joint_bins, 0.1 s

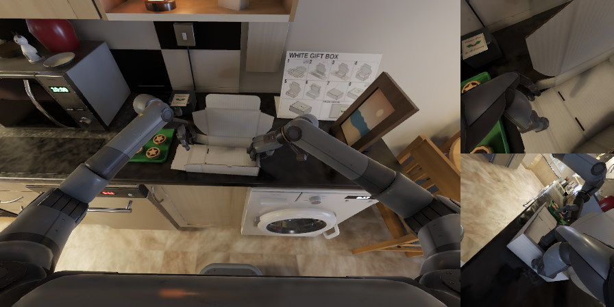R joints 30 51 -40 109 81 -59 -49, 530 -106 40, 17 5 -98, 2 100 6, 3, tips 16 41 121, 25 60 124, 6 60 123, -13 42 57. L joints 31 42 -29 94 60 -78 36, 591 177 51, -39 -32 -86, -92 13 36, 50, tips 17 -14 124, 27 -80 124, 6 -79 125, -13 -40 66. Torso joints 756. Base. Head 1 52. Camera 120 2 590, 61 1 -79, 1 -100 0

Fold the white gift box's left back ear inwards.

128 128 128 128 128 128 128 0 128 128 128 128 128 128 128 128 128 128 128 128 128 128 128 128 128 128 128 132 128 128 128 128 128 128 128 128 128 128 128 128 128 128 128 128 128 128
